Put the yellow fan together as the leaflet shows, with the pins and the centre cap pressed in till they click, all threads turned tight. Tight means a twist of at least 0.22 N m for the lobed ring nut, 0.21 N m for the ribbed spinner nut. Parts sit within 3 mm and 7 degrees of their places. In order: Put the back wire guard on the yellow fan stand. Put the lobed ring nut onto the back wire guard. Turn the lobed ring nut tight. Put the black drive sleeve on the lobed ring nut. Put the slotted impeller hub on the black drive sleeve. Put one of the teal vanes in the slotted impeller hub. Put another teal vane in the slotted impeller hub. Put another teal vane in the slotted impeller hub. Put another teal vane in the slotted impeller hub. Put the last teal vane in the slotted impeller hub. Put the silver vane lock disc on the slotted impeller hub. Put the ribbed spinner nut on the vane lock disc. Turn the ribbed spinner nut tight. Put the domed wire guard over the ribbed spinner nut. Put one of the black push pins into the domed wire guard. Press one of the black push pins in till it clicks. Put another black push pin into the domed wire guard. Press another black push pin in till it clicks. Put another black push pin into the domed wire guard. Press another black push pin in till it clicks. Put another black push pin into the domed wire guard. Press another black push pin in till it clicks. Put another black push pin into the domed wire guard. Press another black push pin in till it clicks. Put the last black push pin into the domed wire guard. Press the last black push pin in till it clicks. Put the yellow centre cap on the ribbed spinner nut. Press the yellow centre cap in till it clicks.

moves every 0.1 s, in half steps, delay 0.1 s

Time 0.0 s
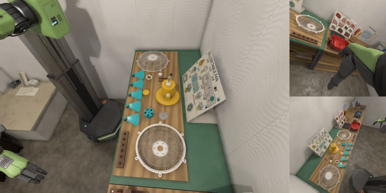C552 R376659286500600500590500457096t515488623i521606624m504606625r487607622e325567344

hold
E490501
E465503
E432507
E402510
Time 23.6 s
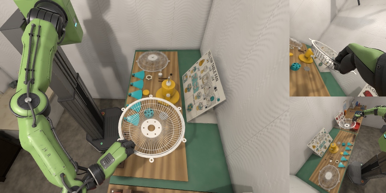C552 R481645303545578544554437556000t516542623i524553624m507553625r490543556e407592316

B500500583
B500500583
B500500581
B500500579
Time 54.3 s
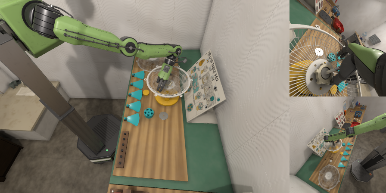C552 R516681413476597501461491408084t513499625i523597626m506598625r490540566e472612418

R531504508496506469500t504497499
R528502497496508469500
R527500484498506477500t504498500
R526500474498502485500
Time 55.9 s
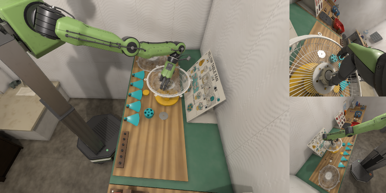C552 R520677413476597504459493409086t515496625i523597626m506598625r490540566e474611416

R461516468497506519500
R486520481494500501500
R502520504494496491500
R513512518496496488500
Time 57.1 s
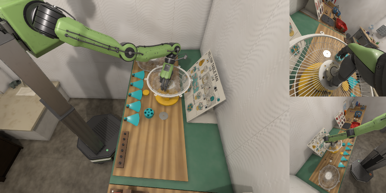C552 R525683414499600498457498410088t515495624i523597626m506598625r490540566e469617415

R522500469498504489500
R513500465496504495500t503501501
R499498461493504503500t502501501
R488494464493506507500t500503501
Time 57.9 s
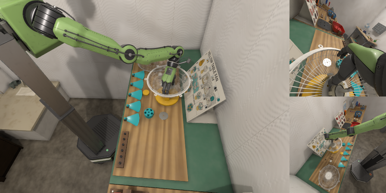C552 R527679403500600492450493414086t516496624i523597626m506597625r490540566e471616409

R482492557518488528500
R452498545523484553500
R438502508518494554500
R441506474507504540500
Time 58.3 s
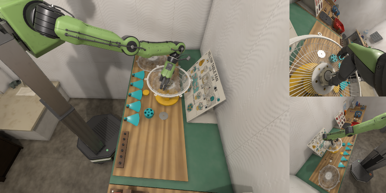C552 R522678413481598502458494410086t515496624i523597626m506598625r490540566e474610417

R463514469497506519500
R486520484493500500500
R502518504494496491500
R511512516496494488500
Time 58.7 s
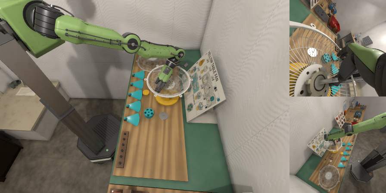C552 R513680409465594503458487410086t514497624i523597626m506597625r490540566e475607418

R520510525499494483500
R527506529501496479500t503497500
R532504528498498473500t506496500
R533504519494502468500t508496500
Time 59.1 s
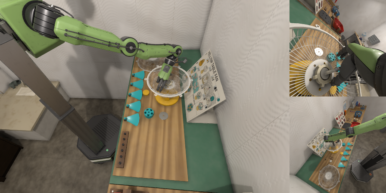C552 R517682414477597501461492408085t509497624i523597626m506598625r490540566e472612418

R533504504494506468500t510499501
R533502493496508469500t509501501
R531500482497506475500t507503501
R527502472497504482500t505505501
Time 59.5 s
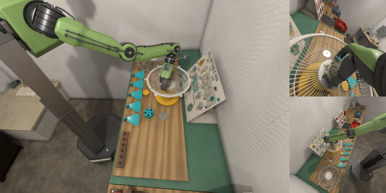C552 R524683415497600498457497410091t516491624i523597626m506598625r490540566e469617415

R520500465498504489500t503506501
R513498461496504495500t501507501
R500496462494506501500t498504501
R491494466492506505500t496500500
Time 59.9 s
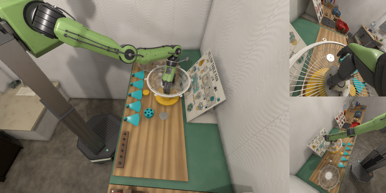C552 R528683408505600496455499411086t520496624i523597626m506598625r490540566e470618411

R488484474493508507500t495499500
R490476482495508508500
R495482490
hold
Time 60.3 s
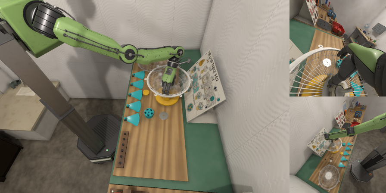C552 R526679402500600491450492414085t515496625i523597626m506596625r490540566e471616409

hold
hold
R498492499501500506500t500504500i500496500m500496500
R500486500505498510500
R502488504509490513500t500504500i500496500
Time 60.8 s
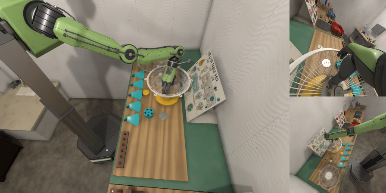C552 R526679402498600491450491414084t515497625i523597626m506595625r490540566e471615409

R504496509510480514500t500499500i500501500m500499500
R502500511510472514500t500505500i500498500m500497500r500500499
R502500511510468514500t500502500m500499500r500501500
R501500510509468513500t500506500m500497499
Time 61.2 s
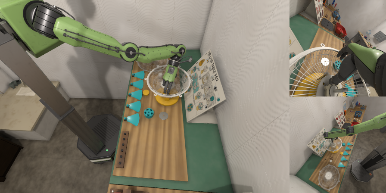C552 R526677403490599496459493409078t515500625i523594626m506592625r490540566e472614409

R501500510510468511500t500499500m500501500r500500501
R501502510508466510500
R502502511506468506500
R501502510502474497500
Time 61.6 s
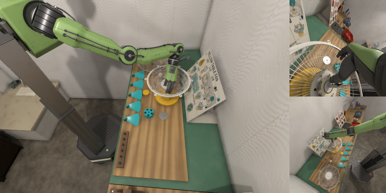C552 R526677405481598500486497401073t515503625i523592626m506590625r490540566e470617407

R496500514500478488500t497498499
R492502516501474491500t495496499
R491502518503468499500t493493498
R487504520502462504500t490490498
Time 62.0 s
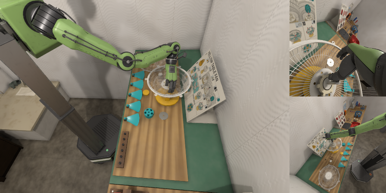C552 R528677406485599498504499400067t522510625i523592626m506591625r490540566e467622402

R487504520501460503500t489488498
R486504517501462503500t488486498
R487504513499462502500t488486498
R485506512500462500500t487485497
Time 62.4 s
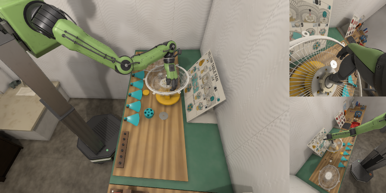C552 R528677410483599497530502404067t519509625i523592626m506591625r490540566e464625398

R485506512500462500500t487484497
R485508512499462502500t487483497i501500500
R484512511497460501500t487483497
R484514511497460501500t488482496
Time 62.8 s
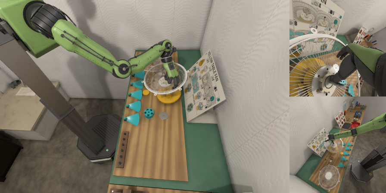C552 R528676412485599493553502416068t516508625i523591626m506591625r490540566e461628394

R483516508496462502500t487482495
R485514505496462502500
R495504508497462498500t501499500
R501500510498464496500t509510503
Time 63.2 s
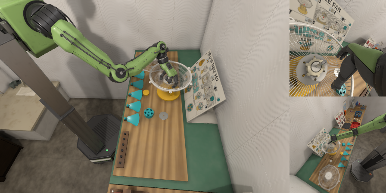C552 R526678414487598487575501433085t505491621i524591626m506591625r490540566e457631388

R501502513497464498500t510512504
R500500514497464498500t507508502
R499500513497464498500
R500500512494466498500
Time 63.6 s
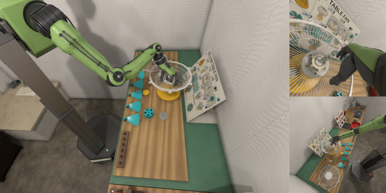C552 R527678416493598482590498456075t514501624i524591626m506591625r490540566e454632383

R498502511494466498500
R500506512495470497500
R499512509497474498500
R498520506501484498500
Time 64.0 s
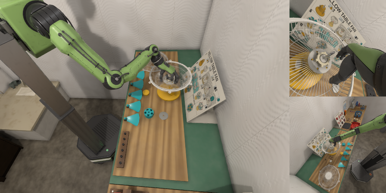C552 R527678418500597477598495479074t515502625i524591626m506591625r490540566e452632379

R498524503
R499518502503498499500
hold
hold
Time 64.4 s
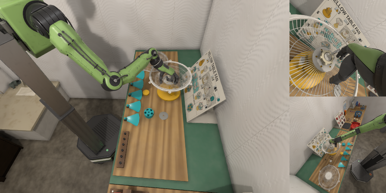C552 R527682419502597478599495487074t515502625i524591626m506591625r490540566e451633377

R500500500
Rt500503500i500497500m500496500
Rt500504500i500496500m500495500
Rt500504500m500495500
Rt500504500i500496500m500495500
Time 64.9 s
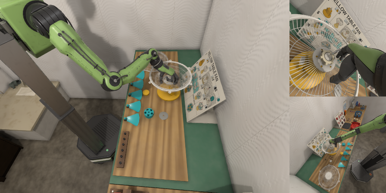C552 R527683419502598478599495487068t515505625i524588626m506587625r490540566e451633377

Rt500504500i500496500m500495500
Rt500504500i500496500m500495500
Rt500504500i500496500m500495500
Rt500504500i500496500m500495500
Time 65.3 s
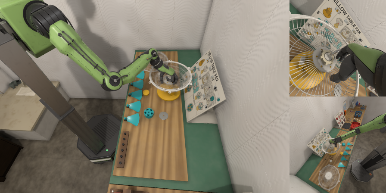C552 R527683419502598478599495487059t515509625i524584626m506581625r490540566e451633377

Rt500504500i500495500m500495500
Rt500504500i500495500m500495500
Rt500504500i500495500m500495500
Rt500504500i500495500m500495500
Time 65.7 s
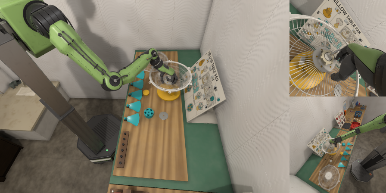C552 R527683419502598478599495487050t515513625i524579626m506576625r490540566e451633377

Rt500504500i500494500m500495500
Rt500504500i500494500m500495500
Rt500505500i500494500m500495500
Rt500505500i500494500m500495500
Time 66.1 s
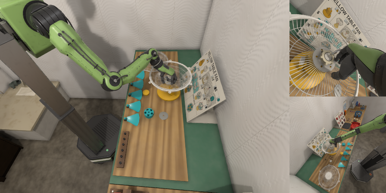C552 R527683419502598478599495487037t515518625i524571626m506569625r490540566e451633377

Rt500505500i500494500m500495500
Rt500505500i500494500m500495500
Rt500505500i500494500m500495500
Rt500506500i500494500m500495500
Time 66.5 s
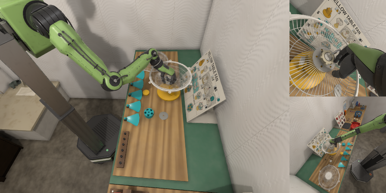C552 R527683419502598478599495487025t515524625i524564626m506563626r490540566e451633377

Rt500506500i500494500m500495500
Rt500506500i500493500m500495500
Rt500506500i500493500m500495500
Rt500506500i500493500m500495500
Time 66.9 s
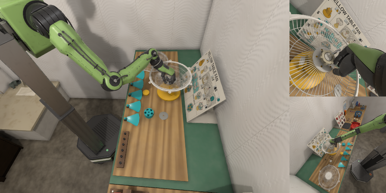C552 R527683419502598478599495487011t515531625i524556626m506557626r490540566e451633377

Rt500506500m500494500
Rt500506500
R500500500503506499500t500506500i499498499
R501498498513530499500t500506499
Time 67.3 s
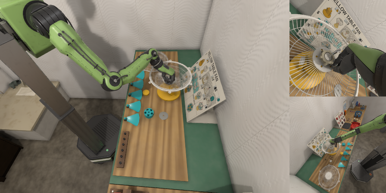C552 R527683419502598478599495487000t515538625i524551626m506551626r490540566e451633377

R499498497521556497500t500504499i499498499m500498499
R500500496525568495500t500508497i499496499m500496498r500500498
R500500496523572493500t501508497i499495498m500496497r500500497
R499500494520572494500t500503499i500498499m500498499
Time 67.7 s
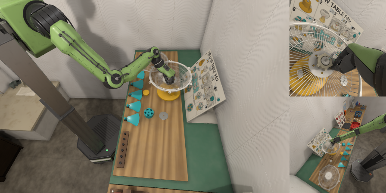C552 R527683419499600493585497448000t515541624i524550626m506550625r490540565e452633381

R498498496517572496500m500499499r500500497
R498498496512572500500r500500497
R499498497508572503500
R499500497503572502500r500501498
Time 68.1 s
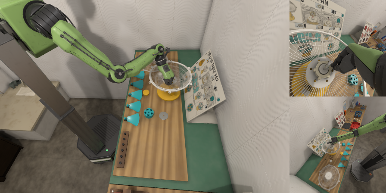C552 R526683419501600505547504412000t515541624i524550625m506550625r490540562e455633391

R498500499501572506500
R498498499498572506500
R497498501498572503500
R497500501494568501500
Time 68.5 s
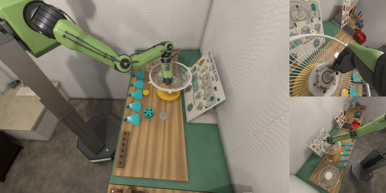C552 R526683419500600505495505400000t515541624i524550625m506550625r490541560e462627405

R498500499494568498500
R499500502494568494500
R496500502495566490500
R492500502493556488500
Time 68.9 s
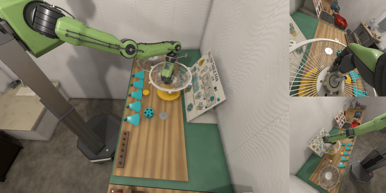C552 R527683419504600501447503415000t515541624i524550625m506550625r490541560e470615418

R486498503490544486500
R489500502489526491500
hold
hold
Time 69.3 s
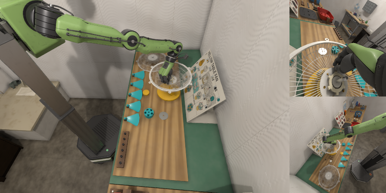C552 R525683419511599492426503432000t515541624i524550625m506550625r490541560e474606424

R500500500500500500500
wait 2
Rt500497500i500504501m500504501r500500501
Rt500481502i503519503m501520503r500499503
Rt500466501i501533502m501531502r500499505
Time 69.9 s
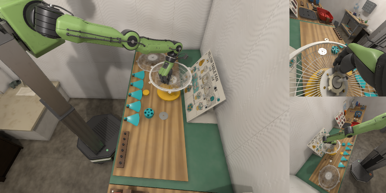C552 R525683419511599492426503433000t515540624i524552626m506552625r490541561e474606424

Rt500465500i501533500m500533500r500499505
Rt498463498i498523497m499524497
Rt494465496m499518497
Rt490469495
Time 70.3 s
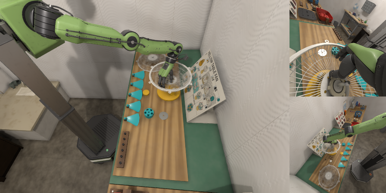C552 R525683417511599492426503433058t525514625i525587626m506587625r490540566e474606423

R500500514t488476495i499502500m500502500
R510498521506474502500t486485497m500498501
R523500527516442505500t487496499m500497501
R524500530519422507500t492500500
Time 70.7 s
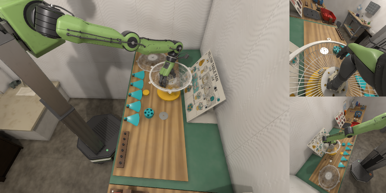C552 R527683420511599497434505425089t517488621i524591625m506592625r490540566e473607423

R516496531516414508500t493504500
R504492531511414509500t500513503
R492488531508414510500t503514504
R491492521506430499500t505512503
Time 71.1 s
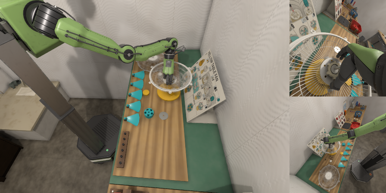C552 R529681428501599511489511401081t511494622i524590626m506591625r490540566e467620415

R498498506502454485500
R501506506503446492500
R500512519497416512500
R497514524489396524500
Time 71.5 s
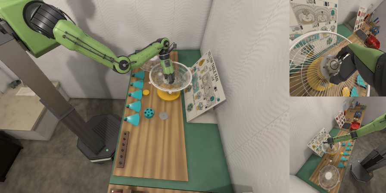C552 R528682429498599513534513407072t515504624i524590626m506591625r490540566e460629405

R493514522483388527500
R494516517479388525500
R496520517476386523500i502497500m502498500
R503522521473386521500i503494501m503498500
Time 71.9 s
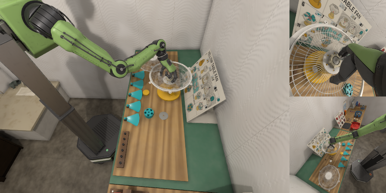C552 R525682429479597488589514457074t515504624i521595625m503591625r490540566e457632400

R504522527467386519500i503493501
R503522525463388517500i504493501m503496500
R500516522458388514500i505495501m503495500
R503510525456388510500i509497501m502498500
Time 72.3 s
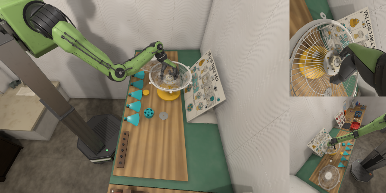C552 R528682428496586450593522530071t515504624i516589625m505591625r490540566e454634395

R506508532454392506500i510499501m501500500
R508514524477422483500i510501501
R511520498520456461500i509505501
R500518481556472457500i509511500
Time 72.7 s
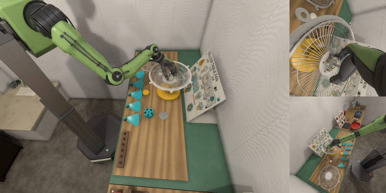C552 R533681431540571442561527575066t515504624i522578625m506590625r490540566e451636390

R463508491573466471500i507514500
R433500504578458493500i500506499
R435500494578466515500i495501500r501498500
R473492490570478524500r501497499
